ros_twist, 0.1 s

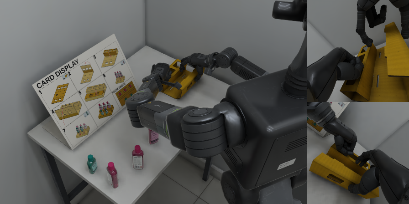R 599 -74 76, 25 15 -96, 82 49 30, 63, tips 15 6 124, 24 84 125, 6 84 125, -9 40 66, -21 39 59. L 657 17 36, 38 -31 -87, -71 51 -49, 0, tips 34 -69 97, 21 -45 62, 6 -40 64, -10 -37 58, -22 -37 55. Base. Camera -409 528 1074, 65 -27 -71, -39 -92 0

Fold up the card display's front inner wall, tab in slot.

right_twist: {linear: {x: 0.089, y: 0.052, z: -0.009}, angular: {x: 0.05, y: -0.05, z: 0.00}}
right_gripper: {position: 0.050}
right_thumb: {thumb_x: 0.000, thumb_y: 0.000, thumb_z: 0.000}
right_index: {index_x: 0.000, index_y: 0.000, index_z: 0.000}
right_middle: {middle_x: 0.000, middle_y: 0.000, middle_z: 0.000}
right_ring: {ring_x: 0.000, ring_y: 0.000, ring_z: 0.000}
right_little: {little_x: 0.000, little_y: 0.000, little_z: 0.000}
left_twist: {linear: {x: 0.000, y: 0.000, z: 0.000}, angular: {x: 0.00, y: 0.00, z: 0.00}}
left_gripper: {position: 0.000}
left_thumb: {thumb_x: 0.000, thumb_y: 0.000, thumb_z: 0.000}
left_index: {index_x: 0.000, index_y: 0.000, index_z: 0.000}
left_middle: {middle_x: 0.000, middle_y: 0.000, middle_z: 0.000}
left_ring: {ring_x: 0.000, ring_y: 0.000, ring_z: 0.000}
left_little: {little_x: 0.000, little_y: 0.000, little_z: 0.000}
cmd_vel: {linear: {x: 0.000, y: 0.000}, angular: {z: 0.00}}
